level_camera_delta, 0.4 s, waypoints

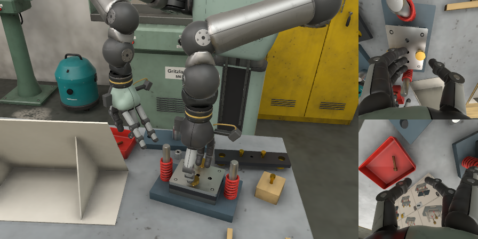R -143 498 732, 0 100 1, 73 0 -68, 27, tips 0 -23 145, 23 98 133, 0 22 147, -23 102 129. L 47 498 575, -1 100 0, -34 0 -94, 46, tips 0 32 145, 23 -31 147, 0 -31 147, -23 -31 147. Base. Camera 610, 1 53 85, 100 -2 0

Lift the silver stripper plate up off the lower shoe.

R500499500500502500501t500500500i500503497m500499500r500500500 L504498530500500500536t500519500i500481500m500481500r500481500 B500500500
